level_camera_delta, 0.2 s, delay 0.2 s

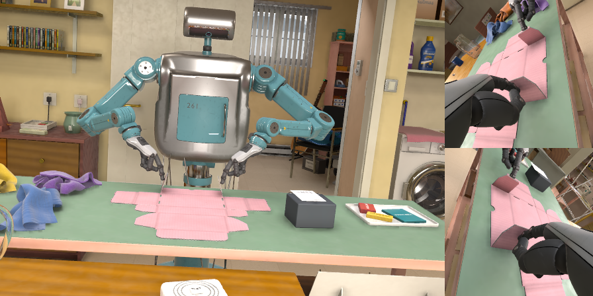R -237 411 1591, 0 100 0, 85 0 -52, 0, tips 32 78 94, 29 111 121, 6 40 64. L 92 411 1611, 0 100 0, 78 0 62, 0, tips 32 -78 94, 29 -110 121, 5 -40 64. Base. Camera 460, 1 18 98, 100 -8 0

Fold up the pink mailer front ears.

R529519502500500500500t500500500i500501499m500500500 L473519499500500500500t500500500i500499499m500500501 B500500500
